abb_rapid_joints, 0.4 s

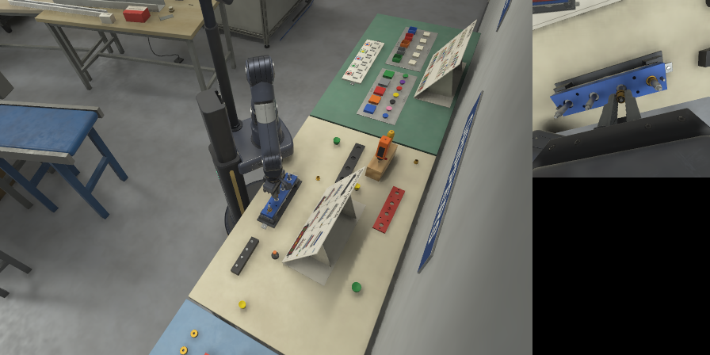R joints 107 30 114 0 36 -54, -37 -315 101, 0 0 -100, -79 -61 0, 16. Torso joints 577. Base. Camera -300 -1101 1356, 17 57 -81, 92 -39 -9
MoveAbsJ [107.0,29.6,114.1,-0.1,36.2,-54.3], vmax, fine, tool0;
g_MoveTo 15.8;
Set_torso [576.5];
Set_base [0.0,0.0,0.0];

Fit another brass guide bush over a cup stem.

MoveAbsJ [106.9,31.3,114.2,-0.1,34.4,-54.2], vmax, fine, tool0;
g_MoveTo 0.0;
Set_base [0.0,0.1,0.0];
